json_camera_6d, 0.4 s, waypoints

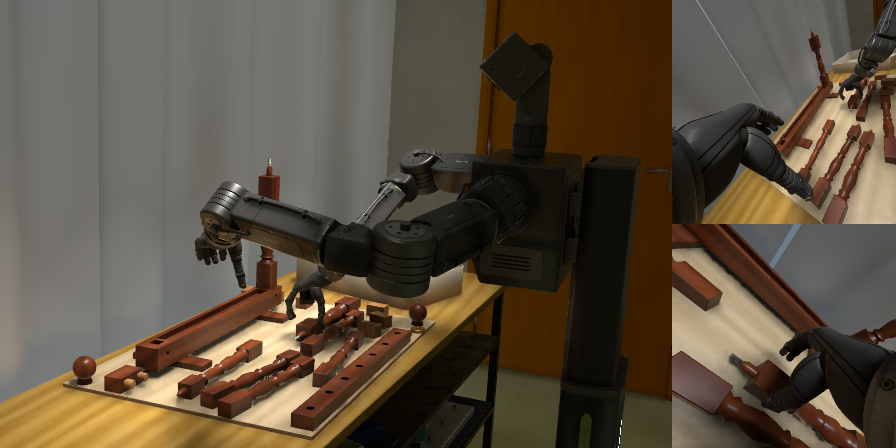R -69 212 2043, -4 98 19, -91 -11 39, 58, tips 13 4 104, 20 74 105, 5 75 106, -9 34 55, -18 33 50. L -185 80 1575, 11 84 53, 49 42 -76, 81, tips 13 10 103, 18 -89 104, 3 -90 105, -11 -90 102, -24 -88 86. Base. Camera 658, 4 -98 -19
{"right": {"position": [-0.069, 0.212, 2.043], "rotation": [-0.407, 0.158, -0.900, -0.912, -0.114, 0.393], "gripper": 0.058, "thumb": [0.013, 0.004, 0.104], "index": [0.020, 0.074, 0.105], "middle": [0.005, 0.075, 0.106], "ring": [-0.009, 0.034, 0.055], "little": [-0.018, 0.033, 0.050]}, "left": {"position": [-0.185, 0.080, 1.575], "rotation": [0.867, -0.344, 0.360, 0.485, 0.424, -0.765], "gripper": 0.081, "thumb": [0.013, 0.010, 0.103], "index": [0.018, -0.089, 0.104], "middle": [0.003, -0.090, 0.105], "ring": [-0.011, -0.090, 0.102], "little": [-0.024, -0.088, 0.086]}, "base": [0.000, 0.000, 0.000]}

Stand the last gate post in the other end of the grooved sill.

{"right": {"position": [-0.071, 0.241, 2.049], "rotation": [-0.407, 0.157, -0.900, -0.912, -0.118, 0.392], "gripper": 0.058, "thumb": [0.013, 0.004, 0.104], "index": [0.020, 0.075, 0.105], "middle": [0.005, 0.075, 0.106], "ring": [-0.009, 0.034, 0.054], "little": [-0.018, 0.033, 0.050]}, "left": {"position": [-0.185, 0.080, 1.575], "rotation": [0.867, -0.344, 0.360, 0.485, 0.423, -0.765], "gripper": 0.081, "thumb": [0.013, 0.010, 0.103], "index": [0.018, -0.089, 0.104], "middle": [0.003, -0.090, 0.105], "ring": [-0.011, -0.090, 0.102], "little": [-0.024, -0.088, 0.086]}, "base": [0.000, 0.000, 0.000]}
